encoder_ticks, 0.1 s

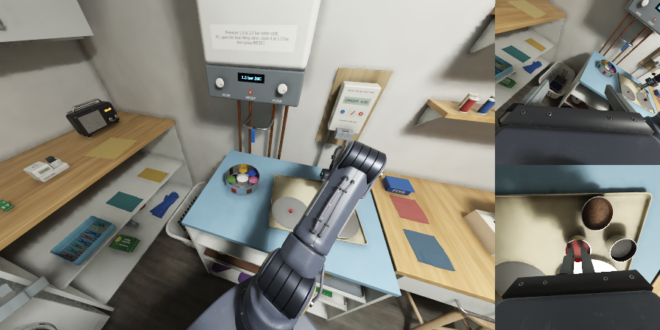R joints 82 34 9 67 -12 60 -22, 179 -727 835, 0 1 -100, -75 -66 0, 12. L joints 16 -9 -13 121 54 60 91, 395 230 1088, 58 -70 -41, -61 -71 35, 110. Torso joints 466. Base. Head -41 41. Camera 34 -57 1488, 56 -49 -66, -66 -75 0
2978,2436,2155,2815,1913,2732,1799,12,2228,1943,1904,3424,2668,2736,3084,110,466,0,0,2048,1578,2518

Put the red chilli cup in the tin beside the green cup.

2975,2445,2152,2818,1910,2717,1802,12,2228,1943,1904,3424,2668,2736,3084,110,466,0,0,2048,1580,2518
